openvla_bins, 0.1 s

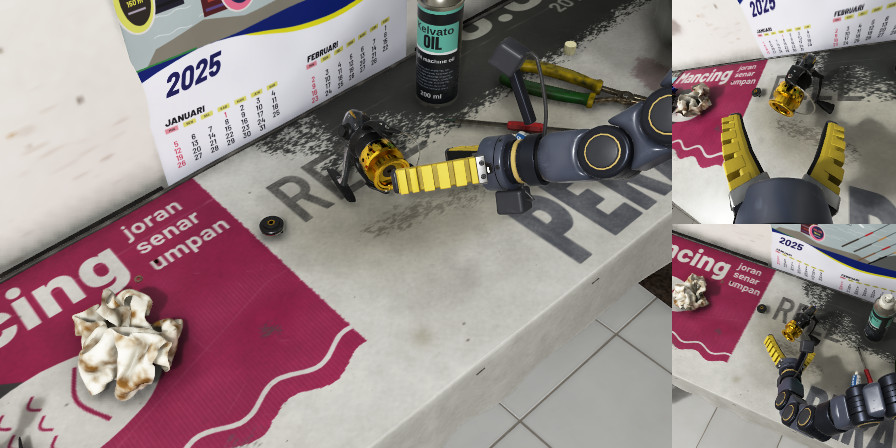R 91 -53 716, -78 3 62, 60 -26 76, 73. Camera 564, -6 -69 -72

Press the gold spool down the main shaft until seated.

126 127 132 155 116 117 209
